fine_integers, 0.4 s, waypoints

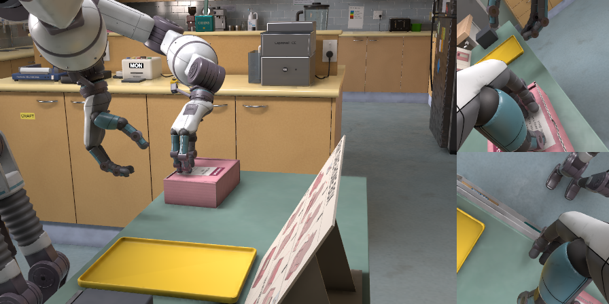R 434 -163 938, 82 -8 -57, -57 6 -82, 60, tips 21 18 153, 30 98 154, 6 98 154. L 520 32 865, 0 0 -100, 18 98 0, 33, tips 21 -32 153, 30 -85 155, 6 -85 155. Base. Camera 820 -1329 1269, -13 96 -26, 99 13 -2
43437,-16349,93752,-15627,17372,-9052,5966,2106,1807,15313,3023,9824,15416,579,9802,15423,51991,3208,86545,2802,31265,63,3274,2120,-3178,15342,2974,-8480,15466,588,-8505,15460,0,0,0

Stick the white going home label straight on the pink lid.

43519,-16330,93822,-15622,17366,-9062,6000,2106,1785,15313,3021,9845,15418,583,9878,15416,51375,9472,91598,2799,31267,-26,6037,2135,-1811,15350,2978,-9770,15468,590,-9858,15492,4,23,3
